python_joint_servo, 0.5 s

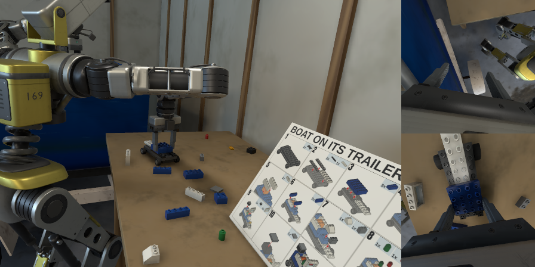R joints 101 65 -115 130 83 -76 2, 329 -244 60, 0 0 -100, 89 -46 0, 62. L joints 124 59 -86 121 123 -108 3, 309 222 311, 0 0 -100, -91 -42 0, 86. Torso joints 330. Base. Camera -548 -809 419, 87 41 -27, 45 -89 9
right.servo_j([1.756, 1.142, -2.002, 2.265, 1.457, -1.324, 0.031])
right.gripper.move(0.062)
left.servo_j([2.162, 1.027, -1.506, 2.104, 2.147, -1.884, 0.045])
left.gripper.move(0.086)
torso.move(0.330)
base.move(0.000, 0.000, 0.000)

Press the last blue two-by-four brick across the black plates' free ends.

right.servo_j([1.754, 1.135, -2.000, 2.262, 1.463, -1.329, 0.034])
right.gripper.move(0.075)
left.servo_j([2.164, 1.025, -1.505, 2.102, 2.148, -1.885, 0.045])
